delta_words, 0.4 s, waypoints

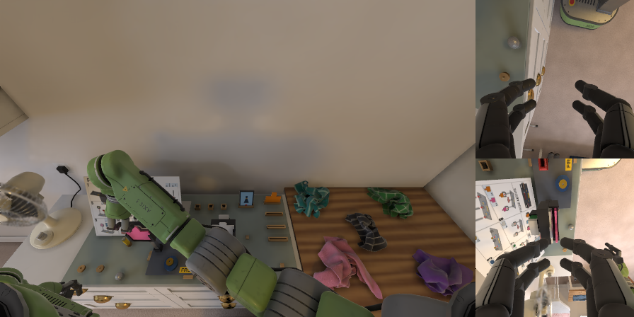R -354 552 280, -27 96 0, -3 -1 -100, 16, tips 18 -16 146, 18 16 147, -18 16 146, -18 -16 146. L -545 749 81, 0 100 0, 16 0 -99, 59, tips 18 38 146, 18 -37 147, -18 -37 147, -18 37 147. Base. Camera 887, 0 70 72, 100 0 0

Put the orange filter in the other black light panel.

R right 125 down 12 away 60 tipright 4 close 1t500500500i500499500m500499500r500500500 L right 0 close 1t500500500i500500500m500500500r500500500 B500500500
